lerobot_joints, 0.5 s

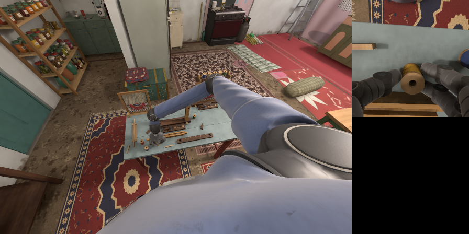R joints 65 27 -109 100 -61 -27 81, 578 -58 33, 1 4 -100, 21 98 4, 27, tips 0 -25 176, 15 25 178, -15 23 178. Torso joints 912. Base. Head -23 53. Camera 125 -34 998, 54 -23 -81, -40 -92 0
{"j1.pos": 65.2, "j2.pos": 27.1, "j3.pos": -108.8, "j4.pos": 100.3, "j5.pos": -61.1, "j6.pos": -26.7, "j7.pos": 81.3, "grip.pos": 18, "thumb_x.pos": 0.0, "thumb_y.pos": -25.3, "thumb_z.pos": 176.4, "index_x.pos": 15.2, "index_y.pos": 24.9, "index_z.pos": 177.7, "middle_x.pos": -15.2, "middle_y.pos": 23.4, "middle_z.pos": 178.0, "t1.pos": 911.8, "forward.pos": 0.0, "left.pos": 0.0, "turn_left.pos": 0.0, "pan.pos": -23.3, "tilt.pos": 53.5}

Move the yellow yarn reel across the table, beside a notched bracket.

{"j1.pos": 65.2, "j2.pos": 27.1, "j3.pos": -108.8, "j4.pos": 100.3, "j5.pos": -61.1, "j6.pos": -26.7, "j7.pos": 81.3, "grip.pos": 6, "thumb_x.pos": 0.0, "thumb_y.pos": -19.0, "thumb_z.pos": 175.4, "index_x.pos": 15.2, "index_y.pos": 21.1, "index_z.pos": 177.5, "middle_x.pos": -15.2, "middle_y.pos": 18.3, "middle_z.pos": 176.9, "t1.pos": 911.8, "forward.pos": 0.0, "left.pos": 0.0, "turn_left.pos": 0.0, "pan.pos": -23.2, "tilt.pos": 53.5}
